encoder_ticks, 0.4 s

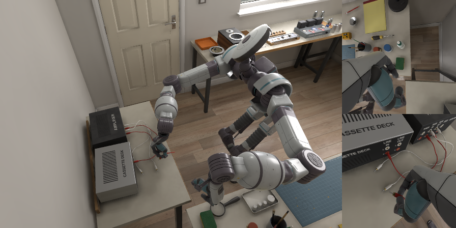R joints 107 9 -77 83 63 -97 131, 771 186 80, -13 49 -86, 47 -73 -49, 0, tips 24 45 132, 27 69 135, 9 55 79. L joints 121 74 -66 83 95 -110 134, 708 577 331, 34 -61 -71, 41 -59 70, 16, tips 24 -33 133, 25 -84 135, 8 -54 93. Torso joints 349. Base. Camera 943 1005 1277, -20 -68 -70, -95 32 -4
3270,2149,1172,2988,2761,942,3542,0,24,45,132,27,69,135,9,55,79,3430,2886,1301,2998,3125,797,3571,16,24,-33,133,25,-84,135,8,-54,93,349,0,0,2048

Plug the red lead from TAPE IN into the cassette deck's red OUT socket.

3230,2199,1236,2982,2810,931,3655,0,28,65,121,32,48,122,9,55,78,3430,2886,1300,2998,3125,797,3571,16,24,-33,133,25,-84,135,8,-54,92,349,0,0,2048
